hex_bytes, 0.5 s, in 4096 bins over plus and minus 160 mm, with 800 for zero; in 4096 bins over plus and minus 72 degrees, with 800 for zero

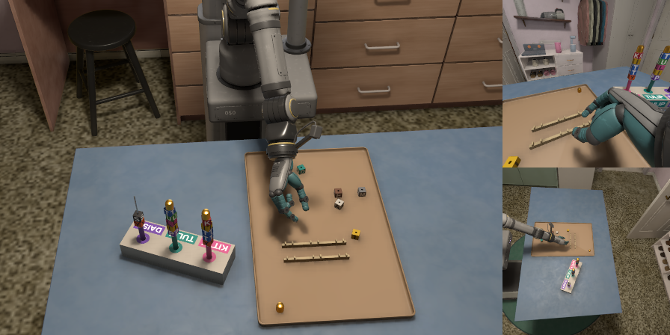R 102 933 789, 53 73 -42, -64 2 -77, 13, tips 13 22 104, 12 58 105, 5 36 62. Base. Camera 1852, 0 71 70, 100 0 0

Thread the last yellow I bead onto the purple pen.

9465D9B019248206A7D7E800800800800800800800800800800800800
